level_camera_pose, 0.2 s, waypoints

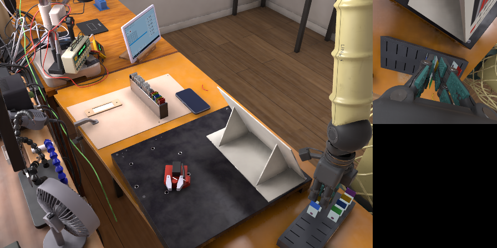R 344 737 538, 0 100 0, 71 0 71, 12. Base. Camera 824, 0 67 74, 100 1 0
R586684384500600500571500571012 B500500500

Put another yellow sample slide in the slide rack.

R586684385500600500571500571000
